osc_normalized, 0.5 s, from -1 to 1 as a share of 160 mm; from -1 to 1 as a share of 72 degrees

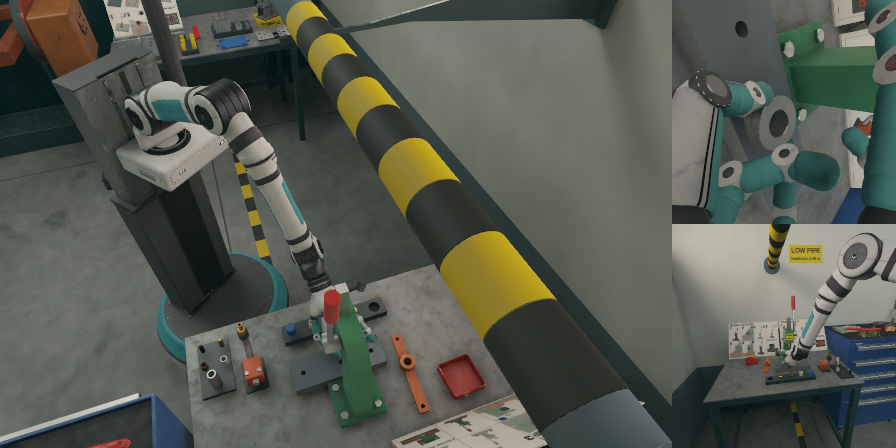R 775 -163 75, 68 -40 -62, -32 -91 24, 61, tips 0 -27 146, 86 -28 147, 35 48 147, -17 24 148, 20 7 93. Base. Camera 1052 -584 1065, -38 56 -73, 85 53 -3

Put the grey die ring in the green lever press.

[0.073, -0.088, -0.027, 0.001, 0.004, 0.006, 0.41, 0.000, 0.000, 0.000, 0.000, 0.000, 0.000, 0.000, 0.000, 0.000, 0.000, 0.000, 0.000, 0.000, 0.000, 0.000, 0.000, 0.000, 0.000]
